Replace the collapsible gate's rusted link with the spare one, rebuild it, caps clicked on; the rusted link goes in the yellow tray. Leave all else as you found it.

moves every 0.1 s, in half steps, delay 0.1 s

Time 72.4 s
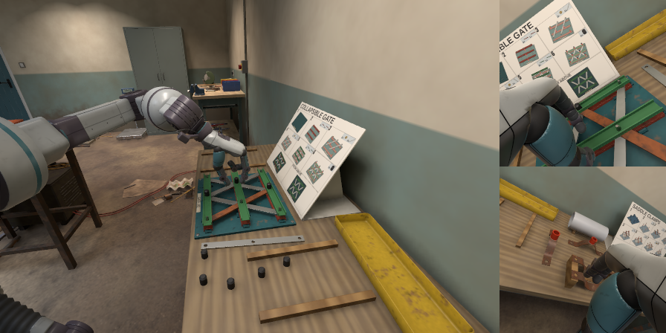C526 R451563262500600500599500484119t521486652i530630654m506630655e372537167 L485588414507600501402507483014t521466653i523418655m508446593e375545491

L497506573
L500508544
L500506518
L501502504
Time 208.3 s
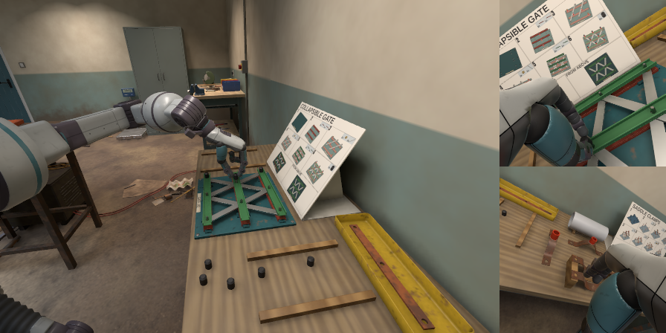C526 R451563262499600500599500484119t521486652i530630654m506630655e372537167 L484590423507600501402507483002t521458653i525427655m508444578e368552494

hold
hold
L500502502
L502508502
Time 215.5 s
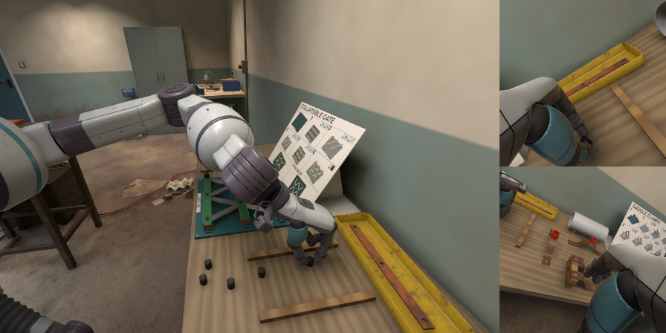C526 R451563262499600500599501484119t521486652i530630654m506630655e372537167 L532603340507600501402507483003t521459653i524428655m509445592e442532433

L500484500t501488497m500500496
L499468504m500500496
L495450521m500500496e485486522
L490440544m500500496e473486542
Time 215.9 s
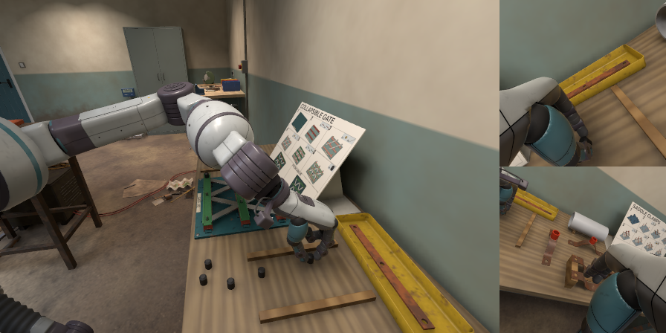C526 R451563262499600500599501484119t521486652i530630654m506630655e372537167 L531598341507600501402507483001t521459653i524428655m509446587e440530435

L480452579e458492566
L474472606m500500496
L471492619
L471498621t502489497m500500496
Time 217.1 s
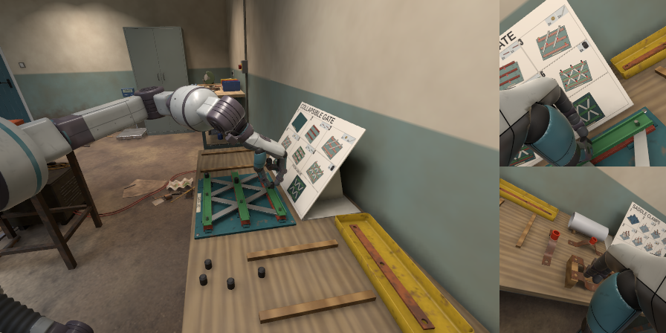C526 R451563262500600500599500484119t521486652i530630654m506630655e372537167 L514590408507600501402507483002t521459653i524428655m509445579e397540481

L496504519
L499502504
hold
hold
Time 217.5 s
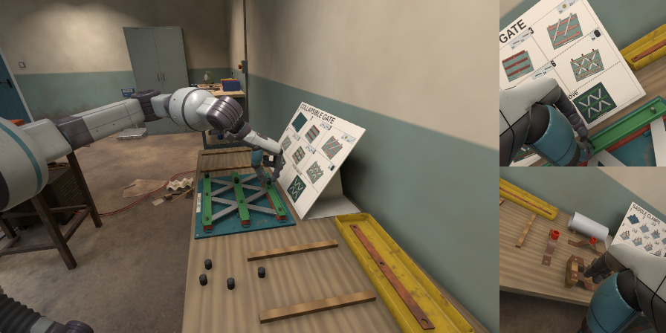C526 R451563262499600500599501484119t521486652i530630654m506630655e372537167 L513591412507600501402507483002t521459653i524428655m509445579e395541482

hold
L502504500
L502506502
L502506502
L500506500
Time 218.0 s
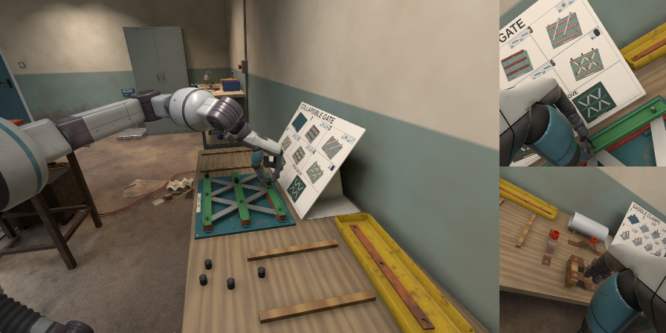C526 R451563262499600500599501484119t521486652i530630654m506630655e372537167 L514591412506600501402507483002t521459653i524428655m509445579e395541482

L500506500500500498500
L500506500
L500506500
L500506500
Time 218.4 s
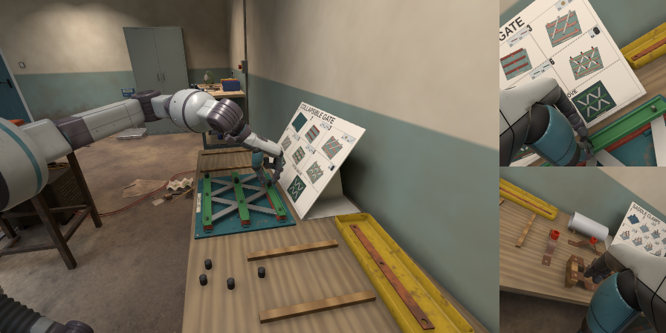C526 R451563262499600500599500484119t521486652i530630654m506630655e372537167 L514593412507600501402507483002t521459653i524428655m509445579e395541482

L500504500
hold
hold
L500506500t503486496i502513496
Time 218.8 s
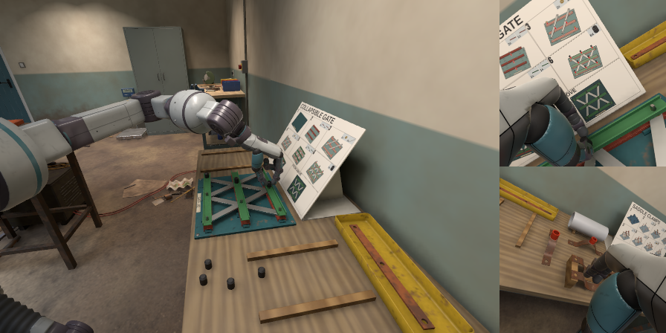C526 R451563262499600500599501484119t521486652i530630654m506630655e372537167 L514593412507600501402507483002t521459653i524428655m509445579e395541483

L500512500t503480493i503519493
L500516500t503479493
L500514500t503479493i503520492
L500514500
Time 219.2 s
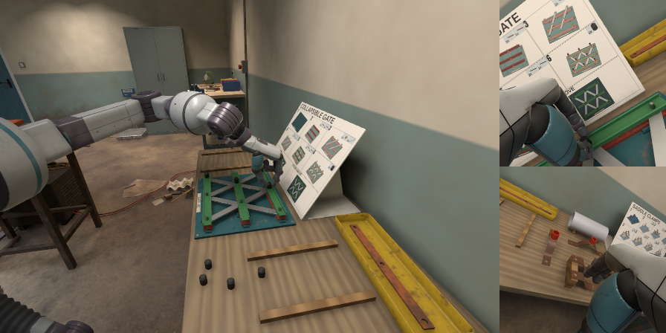C526 R451563262500600500599500484119t521486652i530630654m506630655e372537167 L513595412508600501402508483001t522458653i524428655m509445579e395542483

L500516502
hold
L500514502
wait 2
L500510502t502490497i502510497
L500506502t499500500i500501500
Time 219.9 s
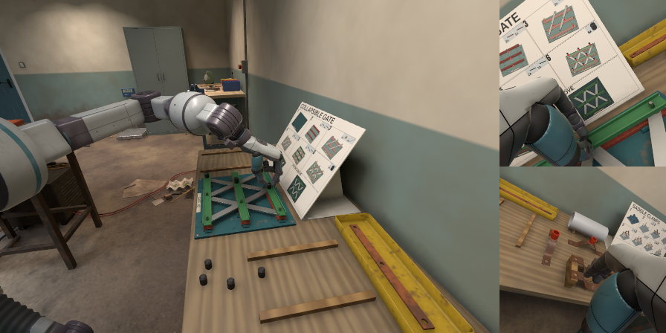C526 R451563262500600500599500484119t521486652i530630654m506630655e372537167 L513595412508600501402508483001t522458653i524428655m509445579e395542483

L500502502t500501500i500499500
L500496502
L500484502t500501500
L497472496i500499500
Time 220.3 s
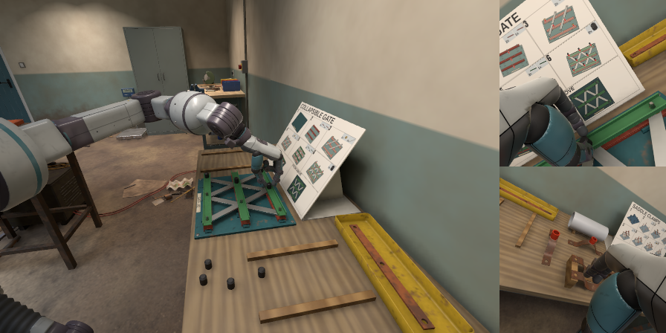C526 R451563262499600500599501484119t521486652i530630654m506630655e372537167 L513594412507600501402507483004t522460653i524426655m509445579e395541483

L487470476t500504500i499495500m500500501
L473478449t500506500i499492500m500500502
L460488423t500505500m500501509e521490487
L449496404m500501506e532490480
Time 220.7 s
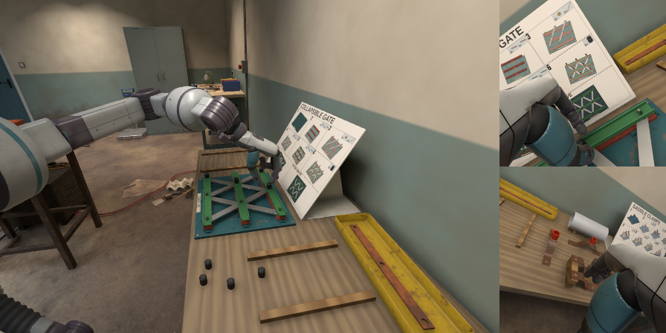C526 R451563262499600500599501484119t521486652i530630654m506630655e372537167 L508589402508600501402508483012t521465653i523420655m509445582e397539481

L442500395m500503506e539482473
L442500393m500502505e544478468
L442502393e549474461
L442502393e555472455
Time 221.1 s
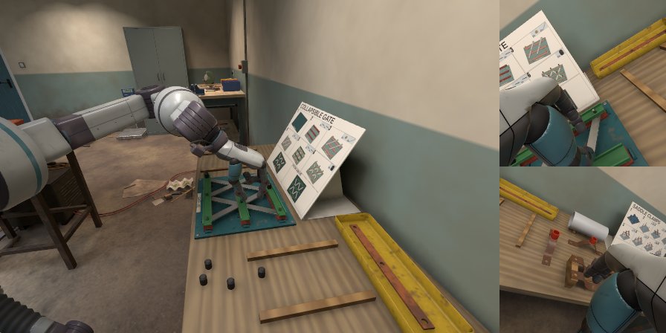C526 R451563262499600500599501484119t521486652i530630654m506630655e372537167 L496589379508600501402508483012t521466653i523418655m509448590e406534474

L442502393m500499502e560474448
L442500393e563470439
L442502393m500499502e566470431
L442506395m500499501e567474425
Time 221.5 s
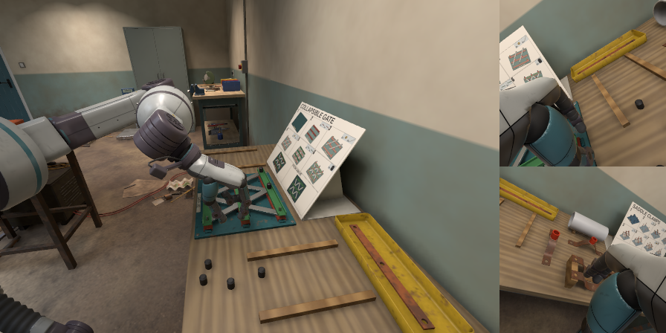C526 R451563262499600500599501484119t521486652i530630654m506630655e372537167 L483589355508600501402508483013t521466653i523418655m509447592e420528462

L449520406m500499501e563482425
L458532423e554490432
L474538453e536504455
L489534481
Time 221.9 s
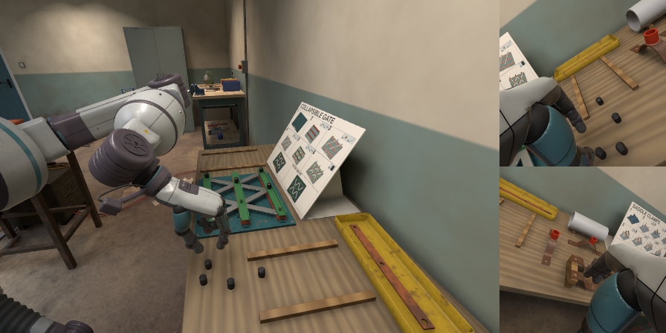C526 R451563261499600500599501484119t521486652i530630654m506630655e372536167 L474595339508600502402508483013t521466653i523418655m509446593e431526448

L497520496
hold
hold
hold
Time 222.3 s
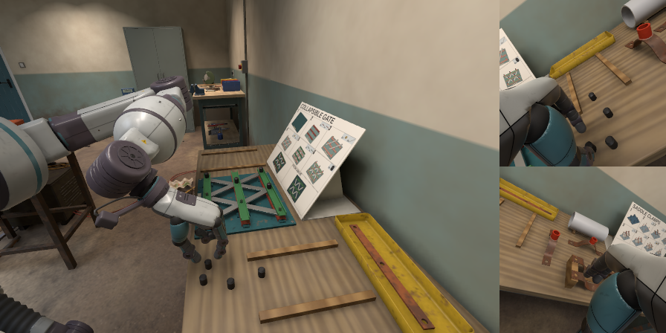C526 R451563262499600500599500484119t521486652i530630654m506630655e372537167 L473597338508600501402508483013t521466653i523418655m509446593e432527447

L498518502500500502500t500499500i500502500
L497532504t500496500i500505500
L499528504
Lt500496500i501505500
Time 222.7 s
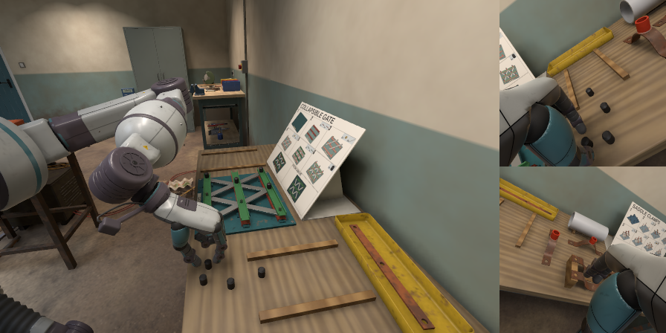C526 R451563262499600500599501484119t521486652i530630654m506630655e372537167 L473602339507600501402507483007t522462653i523423655m509446593e432529447

L500502500t500497500i501505500
Lt500497500i501505500
Lt500497500i501505500
Lt500499500i500502500
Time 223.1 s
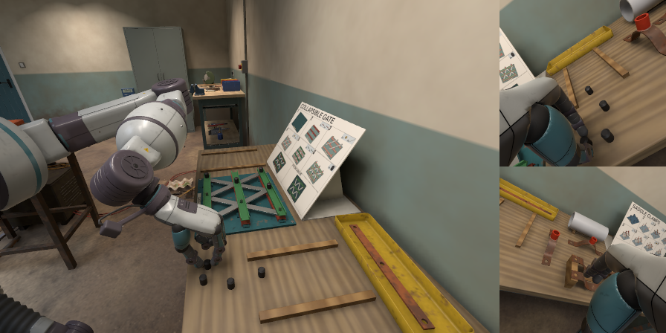C526 R451563262499600500599500484119t521486652i530630654m506630655e372537167 L473602339507600501402507483003t522460653i524427656m509446593e432529447

L500500500t500496499i500505498m500500498
Lt501492498i501509497m500501496
Lt501490497i502510496
L500498500t501489497i502510497m500500496
L500484500t501489497m500500496
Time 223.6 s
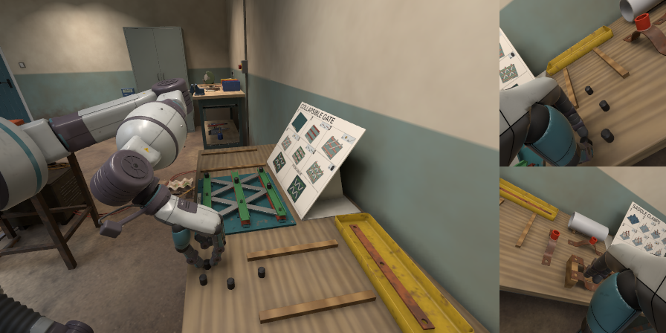C526 R451563262499600500599501484119t521486652i530630654m506630655e372537167 L473602339507600501402507483001t522459653i525429655m509447589e432529447

L499466504t501489497i501510497m500500496e491492511
L495448525i501511497m500500496
L491440552m500500496
L487452586m500500496
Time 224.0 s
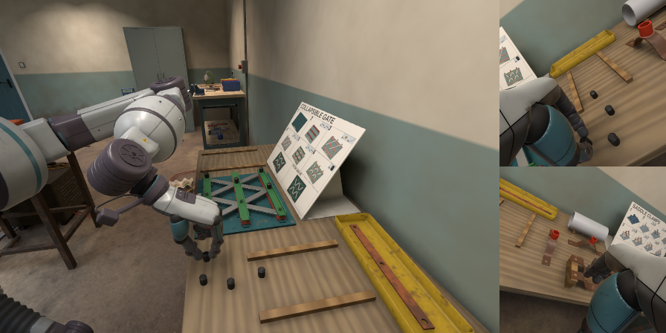C526 R451564261499600500599501484119t521486652i530630654m506630655e372536167 L472594342507600501402507483001t521459653i524428655m509447584e427526453

L481476613t502488497i502511496m500499497e405526605
L478492628e389546611
L478498628m500499498e381554604
L478500626
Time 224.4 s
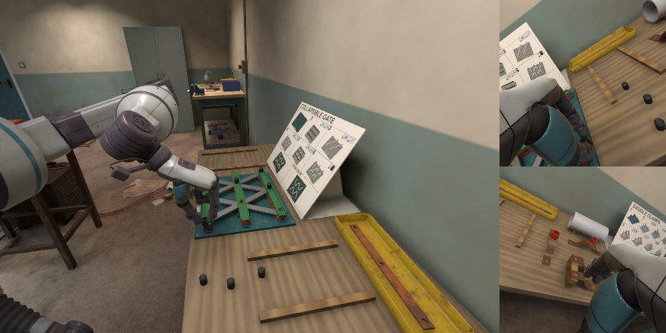C526 R451563262500600500599500484119t521486652i530630654m506630655e372537167 L468589367507600501402507483002t521459653i524429655m509446580e403534476

L480502626
L481500617
L482504607
L486506578
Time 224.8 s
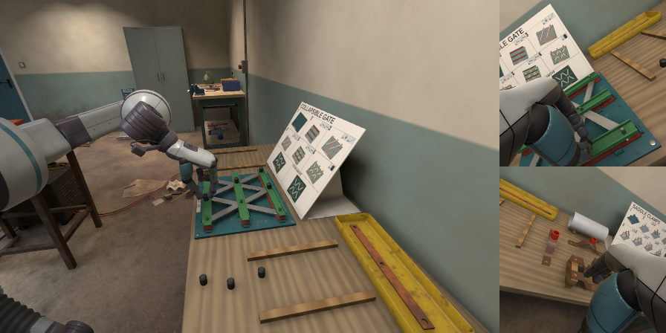C526 R451563262500600500599500484119t521486652i530630654m506630655e372537167 L463589393507600501402507483002t521459653i524429655m509445579e375547492

L492508549
L499506520
L501502506
hold
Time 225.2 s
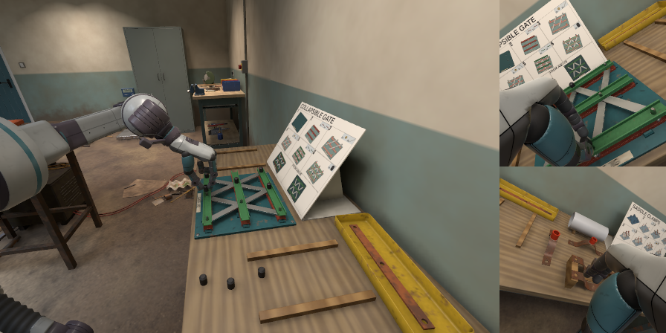C526 R451563262499600500599501484119t521486652i530630654m506630655e372537167 L462590403507600501402507483002t521459653i524429655m509445579e368551494

hold
hold
L500504498
L500508498
L500508498
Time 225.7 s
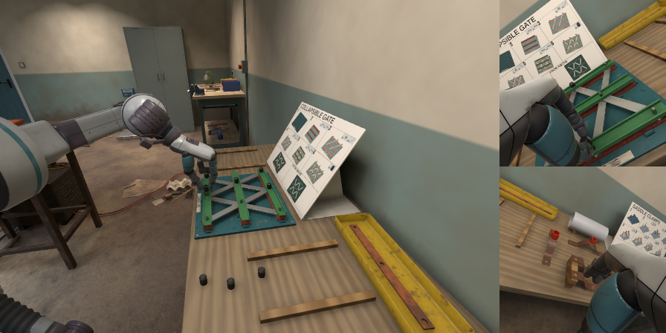C526 R451563262499600500599501484119t521486652i530630654m506630655e372537167 L462591403506600501402507483002t521459653i524429655m509445579e368551494

L500506500
L500506500
L500506500
L500506500
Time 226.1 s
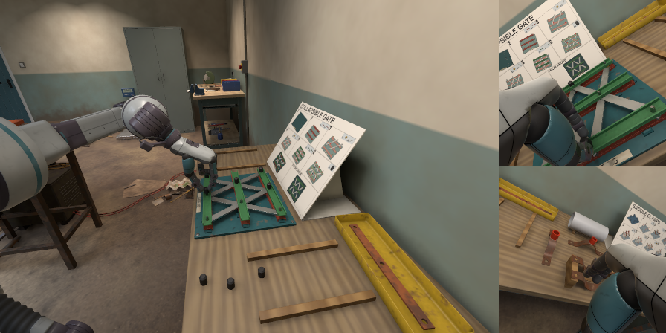C526 R451563262499600500599501484119t521486652i530630654m506630655e372537167 L462592403506600501402507483002t521459653i524429655m509445579e368551494

L500506500
hold
hold
hold
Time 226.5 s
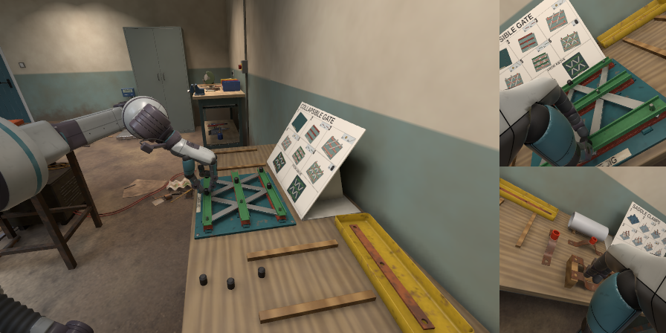C526 R451563262499600500599501484119t521486652i530630654m506630655e372537167 L462593403506600501402507483002t521459653i524428655m509445579e368551494

L500506500t504483494i503516494m500499500
L500512500t504480493i503519493
L500514500t504479493i503520493
L500514500
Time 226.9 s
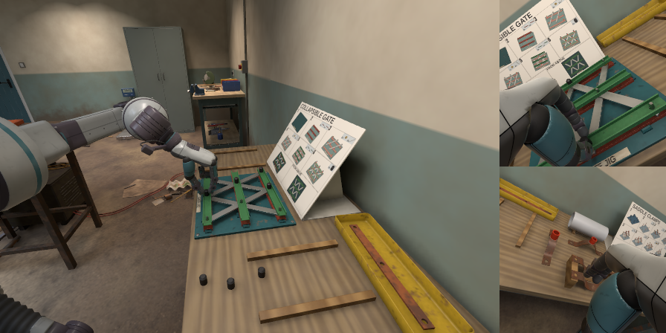C526 R451563262500600500599500484119t521486652i530630654m506630655e372537167 L462595403507600501402507483001t522458653i525429655m509444579e368552494

L500514500
L500516500
hold
hold
L500510500t502490497i501511496
